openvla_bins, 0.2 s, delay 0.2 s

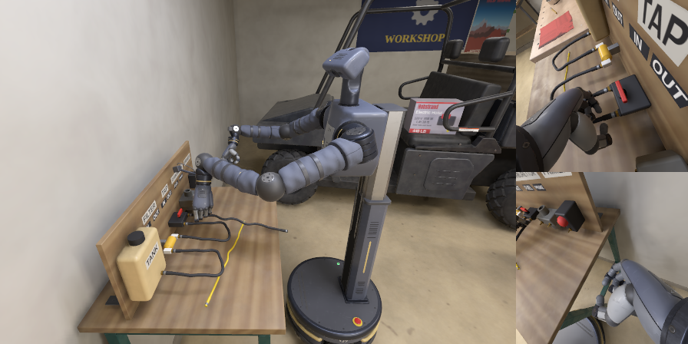R -136 -31 1391, 47 84 -28, -87 49 1, 10, tips 17 29 107, 17 65 108, 7 44 74, -10 40 66, -21 39 60. L -243 177 1000, -19 76 62, -13 -64 76, 12, tips 18 -28 106, 17 -66 108, 6 -44 74, -10 -40 66, -22 -39 59. Base. Camera 655, -2 -90 -44

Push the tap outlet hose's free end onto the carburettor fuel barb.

128 128 128 128 128 128 29 128 128 128 128 128 128 128 128 128 128 128 128 128 128 128 130 123 124 128 128 128 29 128 128 128 128 128 128 128 128 128 128 128 128 128 128 128 128 128 128
